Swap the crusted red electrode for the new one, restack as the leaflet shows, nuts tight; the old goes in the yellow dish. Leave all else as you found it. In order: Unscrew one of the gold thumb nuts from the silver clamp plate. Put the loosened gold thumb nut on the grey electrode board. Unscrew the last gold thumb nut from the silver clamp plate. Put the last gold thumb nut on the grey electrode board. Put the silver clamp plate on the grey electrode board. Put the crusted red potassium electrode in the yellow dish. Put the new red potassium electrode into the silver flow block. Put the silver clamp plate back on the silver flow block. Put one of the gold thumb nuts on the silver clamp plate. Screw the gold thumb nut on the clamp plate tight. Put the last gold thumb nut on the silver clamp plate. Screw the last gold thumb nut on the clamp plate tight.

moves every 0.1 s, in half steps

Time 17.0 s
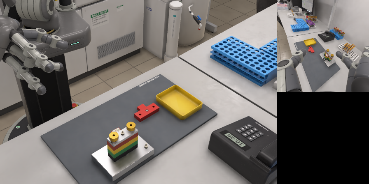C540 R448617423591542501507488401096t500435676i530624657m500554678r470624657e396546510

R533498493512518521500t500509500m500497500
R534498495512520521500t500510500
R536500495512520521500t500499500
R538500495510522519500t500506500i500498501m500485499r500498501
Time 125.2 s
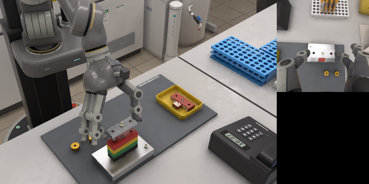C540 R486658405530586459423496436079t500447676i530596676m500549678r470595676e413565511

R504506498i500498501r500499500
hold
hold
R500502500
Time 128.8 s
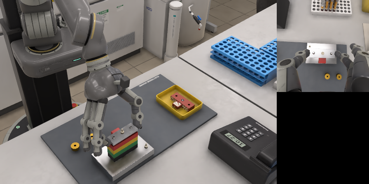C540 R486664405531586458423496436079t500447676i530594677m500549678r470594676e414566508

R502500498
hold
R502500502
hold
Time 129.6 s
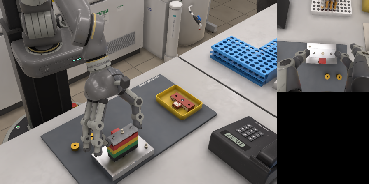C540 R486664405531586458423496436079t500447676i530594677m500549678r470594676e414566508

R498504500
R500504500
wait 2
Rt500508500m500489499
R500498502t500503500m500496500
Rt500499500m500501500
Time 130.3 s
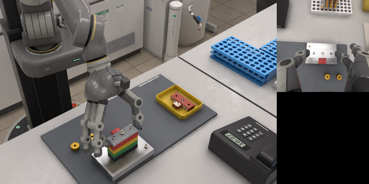C540 R486665405530586458423496436080t500446676i530594677m500550678r470594676e414566508

Rt500498500m500502500
Rt500497501m500503500
Rt500496501m500504500
Rt500485501i500515492m500516500r500515492
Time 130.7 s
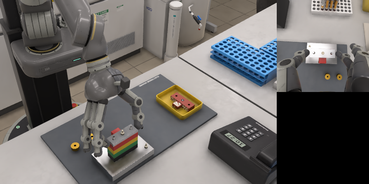C540 R486665405531586459424496436088t500443677i530595676m500554678r470595676e414566508

Rt500485500i500520488r500517491
Ri500521487r500517490
R500496498i500516489r500516489
R500482500t500499499i500511491r500514490
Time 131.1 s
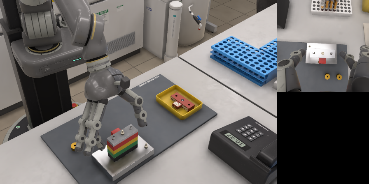C540 R486664405531586459424496436115t500429677i530620661m500567678r470617663e414566508

R496470500t500499499i500507494m500495500r500510492
R486472503502496504500t500508499m500488500r500505496
R476484504503490508500t500512500m500488500
R470498503503486510500t500511500m500488500e486500499
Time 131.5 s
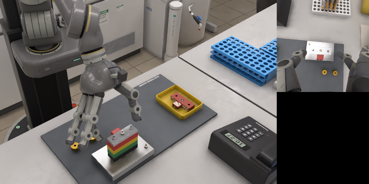C540 R483659405529587461427494432097t500437676i530622660m500556678r470624658e412565511

R466504505503486512500t500508500m500488500e486500495
R468508505503484514500t500506500m500488500
R472508505503482514500t500506500m500488500
R474508502505482514500t500508500m500488500
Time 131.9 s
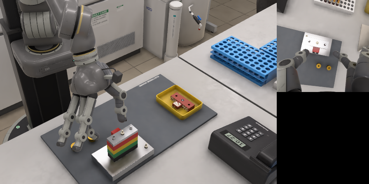C540 R476661406525591466437489423076t500444676i530622659m500542678r470625657e410565510

R476508502505482514500t500509500m500488500
R476508504505482514500t500511500m500494500
R476508504505482514500t500511500m500495500
R476508502507480513500t500512500m500496500
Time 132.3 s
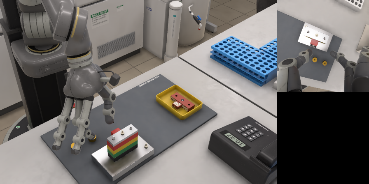C540 R471663407520594473450486414055t500455676i530622659m500533678r470625657e409566507

R478508502507480513500t500512500
R478508504507480513500t500502499m500497499
R476508504507480511500t500504499i500501499m500492498r500498502
R476508502507480511500t500501500i500502498m500499500r500500499
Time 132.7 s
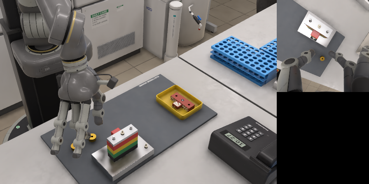C540 R465665408515597481466487407042t500462676i530622660m500527677r470624658e409567504

R478508502507478511500t500505499i500501499m500496499r500499501
R480510504507478511500t500503500i500503497m500504501r500501499
R476512502507480511500m500499500r500502498
R476512502507480509500t500504499i500501499m500495499r500499500
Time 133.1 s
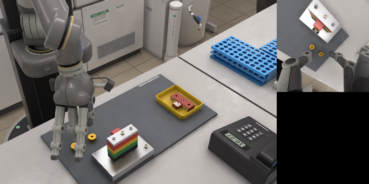C540 R460667409509599488482489402039t500465675i530621661m500528677r470622659e409569501

R476514502509480509500t500501500i500504497m500499500r500502498
R476516504509480509500t500502501i500505496m500504501r500505496
R476520504509480509500i500504496r500503497
R478522504509480509500r500504496
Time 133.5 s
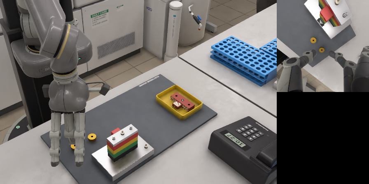C540 R455671410504600495499495400039t500467676i530623659m500530678r470623659e408570497

R480526502509482507500i500502498r500502498
R484526501507484505500
R490524501505488506500
R496516502
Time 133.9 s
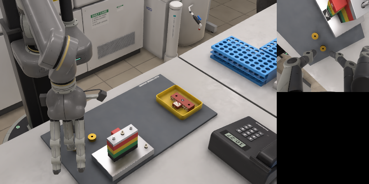C540 R452676410500600500509500400040t500468676i530623659m500530678r470625657e408573492

hold
R498500500500500500500
R500500500
hold
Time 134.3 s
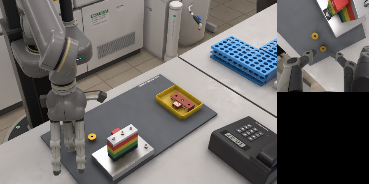C540 R452677410500600500509500400040t500468676i530623658m500530678r470625657e408573492

hold
R500500500
hold
R500504500t500502500i500502498m500499500
R502514500500498500500t500505499i500500499m500494499r500497502
R504524498t500502500i500502498m500499500r500500501
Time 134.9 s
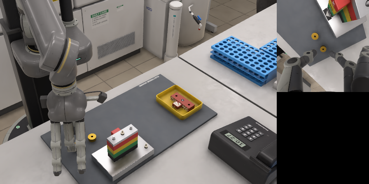C540 R452678410500600500510500401037t500469676i530622659m500529678r470624657e408573492

R504528498i500504496
R500526500t500505500i500504496m500496500
R500520500
R500514500t500506500
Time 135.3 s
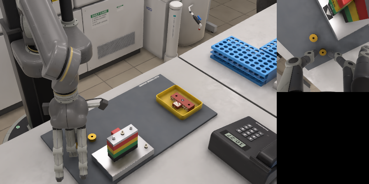C540 R452683410500600500510500401029t500473676i530620661m500525678r470624657e409575489

R500510502t500505500m500496500
Rt500504500m500496500
Rm500496501
R500500498t500503499i500504496m500496499r500499501
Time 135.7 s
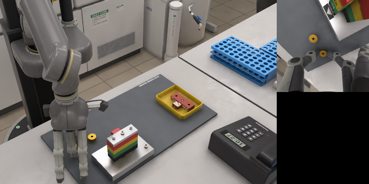C540 R452685410500600500510500401022t500477676i530620661m500522678r470624657e409575489

Rt500507497i500501499m500490496r500495505
Rt500511496i500497502m500484493r500493506
R500496500t500511496i500495504r500492506
R500482502500498500500t500512496i500494504m500484494r500492506
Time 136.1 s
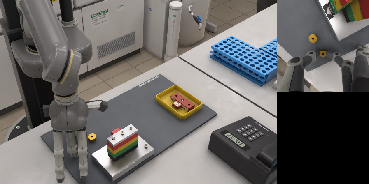C540 R452685410500600500510500401019t500478675i530613667m500520677r470617663e409575489

R500464500500492500500i500497502r500492506
R502442500500478500500i500498501r500492505
R504424498500462500500i500501499r500492505
R508416497500448500500r500492505
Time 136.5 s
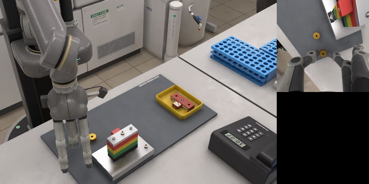C540 R453673410500600500527500404019t500479675i530604673m500521677r470608669e408572493

R514418495500438500500r500492505
R517424492500434502500i500504497r500492505e493502495
R525430490502430502500
R533440485502430500500
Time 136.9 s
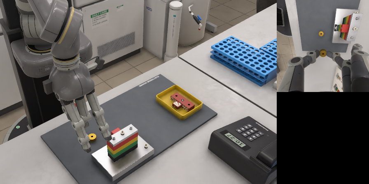C540 R457656409500600500570500428019t500479675i530602674m500521677r470599675e407572493

R543448482500430500500
R553460481500428500500
R564474476500428500500
R572492471500432502500
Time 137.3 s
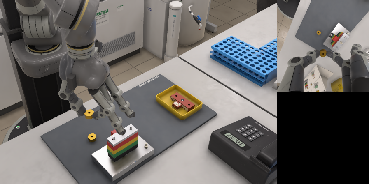C540 R468646404500600500597500475019t500479675i530602674m500521677r470598676e411577485

R572508471500436500500
R558532479500446500500
R539546484500460500500
R521542492498476500500
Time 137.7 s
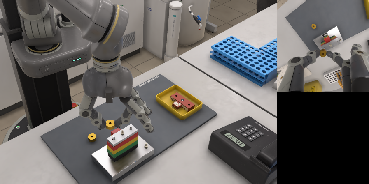C540 R481652399500600501599500516019t500479675i530602674m500521677r470598676e419586476

R508530497498488498500
R500516502
R498506500
R500502500500500500500
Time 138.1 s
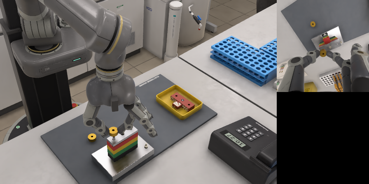C540 R482656399500600500598500521019t500479675i530602674m500521677r470598676e418587475

hold
hold
hold
R500504498
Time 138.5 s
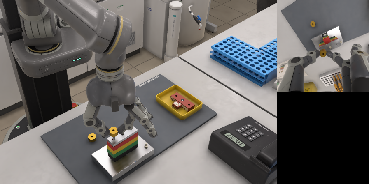C540 R482657399500600500598500522019t500479675i530602674m500521677r470598676e418587475

R502508498
R502510498
R500510500
R498510500
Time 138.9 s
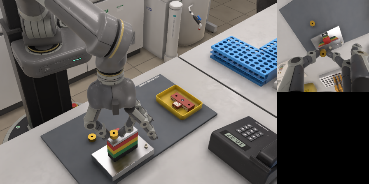C540 R482659399500600500598500522019t500479675i530602674m500521677r470598676e419587474

R500508500
hold
hold
hold
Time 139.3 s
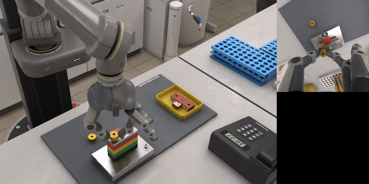C540 R482660399500600500598500521019t500479675i530602674m500521677r470598676e418587474

R500502500t500512496m500481493r500501499
R500502500500504500500
R500502500500524500500t500513495r500500499
R500502500500550500500r500498500
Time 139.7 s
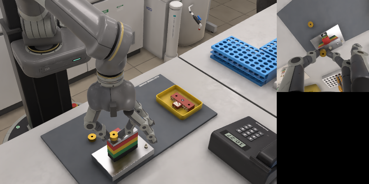C540 R482660399500600500600500509018t500479676i530602674m500520677r470598675e419587474

R500500500500574500500r500497501e502498504
R500500500500592500500
R500500500500598500500
R500500500500598500500
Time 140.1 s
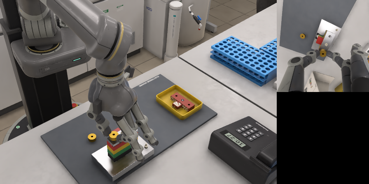C540 R482660399500600500582500443018t500479675i530602674m500520677r470596676e420586476

R500500500500598500500
R500500500500598500500
R500500500500598500500
R500500500500598500500e509498505
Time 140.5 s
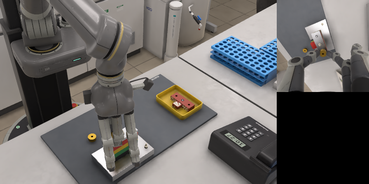C540 R482660399500600500521500402018t500479675i530602674m500520677r470595676e423585478

R500500498500594500500t500508497i500504498m500487495r500499500
R498500498500578500500t500502499i500501499m500497499r500499500
R500500500500548500500t500499500i500499500m500501500r500501500
R500500500500496500500t500498500i500499501m500503500r500501500
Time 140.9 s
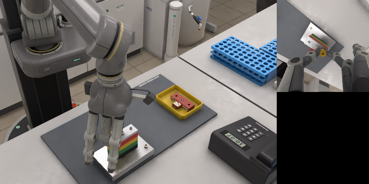C540 R482660399500600500475500403021t500477676i530601674m500521677r470596676e425585479

R500500500500450500500t500497500i500497502m500504500
R500500500500420500500t500496500i500497502m500504500
R500500500500406500500t500496500i500504498r500505497
R500500498500402500500i500511493r500512494
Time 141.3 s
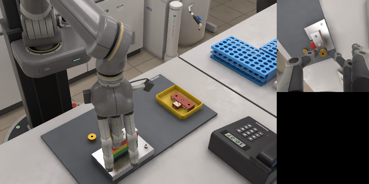C540 R482660399500600500535500406029t500473676i530602674m500525678r470598675e423585478

R500500500500400500500i500516489r500517490
R500502500500400500500i500511493r500516490e483506488
R500502500500402500500t500501500i500515488r500518486
R500500500500402500500t500505500m500496501
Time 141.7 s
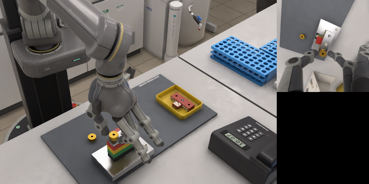C540 R482660399500600500590500457030t500472676i530619662m500526678r470619661e420586476

R502498502500402500500i500508493
R500500500500408500500t500505500m500496500
R500500498500424500500t500501500r500501500
R500500498500458502500t500505498i500500499m500492497r500499501
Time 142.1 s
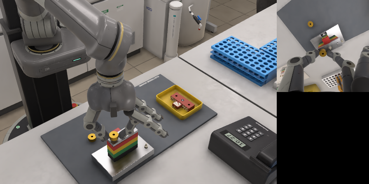C540 R482660398500600500598500518023t500476676i530623658m500522678r470625656e418587474

R500500500500512502500t500510496i500496503m500485494r500495505
R500500500500558500500t500513495i500492506m500480492r500493506
R500498502500586500500i500493506m500482493r500492506e503496506
R500498502500596500500i500495504m500482493r500492506
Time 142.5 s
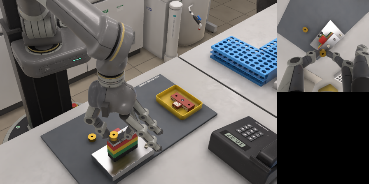C540 R482660399500600500596500472019t500478675i530612668m500520677r470617663e419587475

R500498500500598500500t500512496i500497502r500492506
R500498502498598500500r500492505
R500498500498598500500i500498501r500492505
R500498500500598500500i500498501r500492505
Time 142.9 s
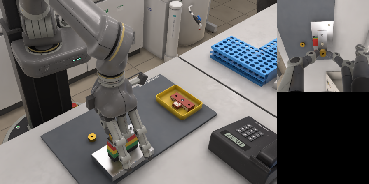C540 R482660399499600500551500414019t500478675i530608670m500520677r470607670e422586477

R500498500500598498500i500496502r500492505
R500498500500598498500i500495503r500492505
R502498500500590500500t500510497i500495503m500486495r500493504e507500505
R502498500500576500500t500507498i500495503m500489497
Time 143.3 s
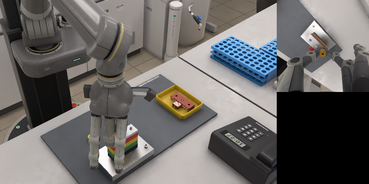C540 R482660399500600500489500401019t500478675i530604672m500519677r470599675e425585479

R500498500500532500500t500504499i500499500m500495499r500500499
R502498500500476500500t500501500i500503498m500500499r500503498
R502500500500434500500t500499500m500501500r500504498
R500500500500412500500t500497500m500503500
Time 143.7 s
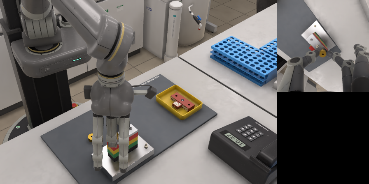C540 R482660399500600500506500400022t500476676i530605672m500521677r470601673e424585478

R498500500500404500500t500496500m500503500
R498500500500402500500t500497499
R500500500500400500500
R500500500500402500500t500498500i500510494m500502500r500511493
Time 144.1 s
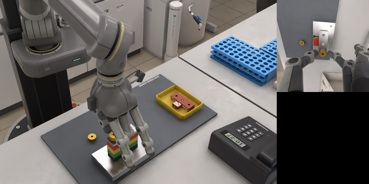C540 R482660399500600500573500432028t500473675i530606671m500524677r470602673e422586477

R500502500500402500500t500503501i500520485m500497501r500523483e485508487
R498500500500402500500
R500500500500402500500t500504500m500496500
R500500500500414500500t500502499r500505496
